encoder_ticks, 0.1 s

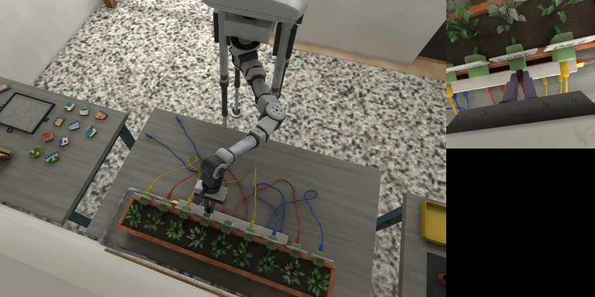R joints -40 90 71 69 109 87 -27, 946 83 136, 40 2 -92, 2 -100 -2, 13. Torso joints 602. Base. Camera 1180 252 1169, -42 -18 -89, -33 94 -3
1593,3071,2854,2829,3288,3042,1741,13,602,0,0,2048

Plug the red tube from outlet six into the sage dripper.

1582,3068,2854,2850,3297,3030,1728,0,602,0,0,2048
